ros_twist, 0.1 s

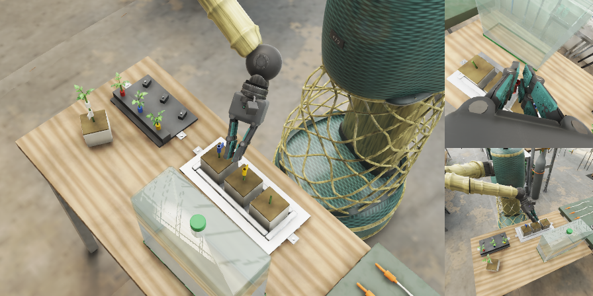R 621 164 179, 60 45 -67, 60 -80 0, 10. Camera 973 753 1248, -26 -48 -84, -87 49 -1

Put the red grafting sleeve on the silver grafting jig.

twist: {linear: {x: -0.042, y: 0.168, z: -0.030}, angular: {x: 0.02, y: -0.01, z: 0.05}}
gripper: {position: 0.000}
